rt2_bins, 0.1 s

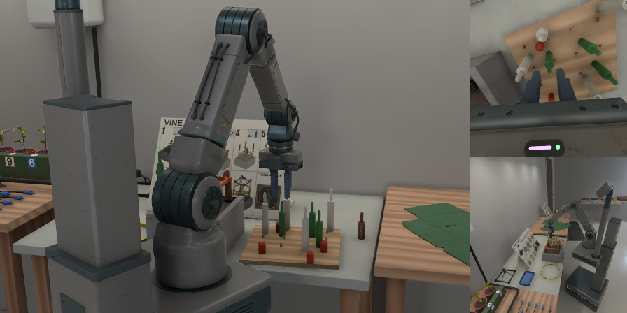R 526 158 877, 1 0 -100, 32 -95 0, 24. Base. Camera -651 -845 1367, 69 69 -24, 70 -71 -3

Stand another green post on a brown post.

0 128 128 123 128 128 128 199 128 128 128
